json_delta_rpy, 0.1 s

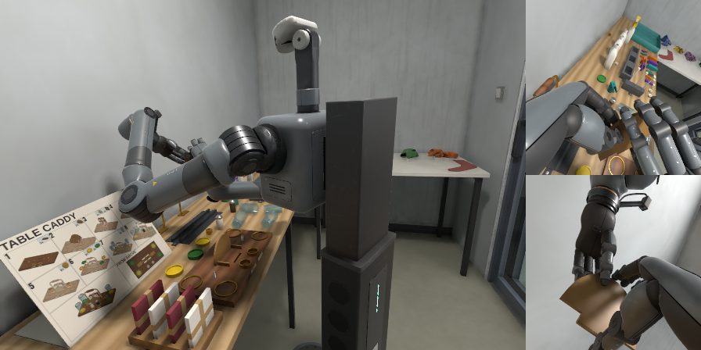R 505 99 340, 81 -46 -37, 49 18 86, 96, tips 17 -12 122, 29 105 124, 6 107 125, -18 107 121. L 533 131 352, -60 -58 -56, -80 50 34, 0, tips 17 -39 123, 24 -55 124, 6 -54 124, -13 -52 121. Base. Camera -411 613 545, 71 -65 -27, -69 -72 -6

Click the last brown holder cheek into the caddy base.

{"right": {"position": {"x": -2.2, "y": 1.1, "z": 0.9}}}
